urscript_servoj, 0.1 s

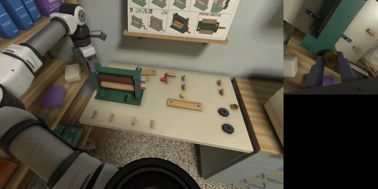R joints -79 102 85 84 78 96 37, 702 334 196, 0 0 -100, -68 -73 0, 27. Torso joints 677. Base. Head 10 50. Camera 246 15 604, 64 12 -76, 18 -98 0
servoj([-1.3732, 1.7839, 1.4907, 1.4623, 1.3671, 1.6756, 0.6412])
rq_move(192)
set_torso([0.677])
set_base([0.000, 0.000, 0.0000])
set_head([0.1827, 0.8683])

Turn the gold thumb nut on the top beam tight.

servoj([-1.3698, 1.7607, 1.4655, 1.4617, 1.3857, 1.6974, 1.1243])
rq_move(255)
set_base([0.000, 0.000, -0.0001])
set_head([0.1807, 0.8681])
